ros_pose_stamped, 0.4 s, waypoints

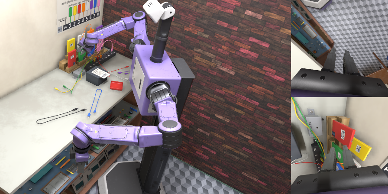R 382 -594 193, 30 -55 -78, 78 -33 53, 21. L 450 420 199, 0 0 -100, 0 100 0, 24. Base. Camera 549 1213 1215, -30 -75 -59, -95 24 18
right_pose: {position: {x: 0.3817, y: -0.5945, z: 0.1928}, orientation: {x: 0.816, y: 0.475, z: -0.008, w: 0.329}}
right_gripper: {position: 0.0215}
left_pose: {position: {x: 0.4501, y: 0.4201, z: 0.1993}, orientation: {x: 0.000, y: -1.000, z: 0.001, w: 0.001}}
left_gripper: {position: 0.0240}
base: {forward: 0.0000, left: 0.0000, turn_left: 0.000}

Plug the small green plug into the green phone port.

right_pose: {position: {x: 0.4146, y: -0.5397, z: 0.1693}, orientation: {x: 0.591, y: 0.743, z: -0.083, w: 0.303}}
left_pose: {position: {x: 0.4497, y: 0.4198, z: 0.1996}, orientation: {x: 0.000, y: -1.000, z: 0.001, w: 0.001}}
base: {forward: 0.0001, left: 0.0000, turn_left: 0.000}
